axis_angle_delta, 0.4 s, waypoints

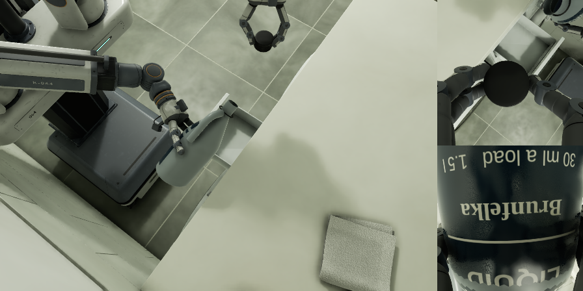R 573 27 930, 91 -39 -11, 13 53 -84, 126, tips 0 -72 146, 12 73 146, -12 73 146. L 582 326 1091, 28 -41 -87, -81 -58 1, 38, tips 0 25 145, 12 -29 146, -12 -32 146. Camera 806 -176 1777, -20 28 -94, 81 59 0

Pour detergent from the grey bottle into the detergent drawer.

right position: -0.6 -1.8 0.3; rotation: -0.97 0.24 0.02 16.7; gripper: 11.4; thumb: 0.0 3.1 0.6; index: 0.0 -3.0 0.6; middle: 0.0 -2.6 0.6
left position: 0.0 0.0 0.0; rotation: 0.35 0.94 -0.02 0.1; gripper: 2.4; thumb: 0.0 -2.5 -1.1; index: 0.0 2.4 -0.7; middle: 0.0 2.2 -0.6
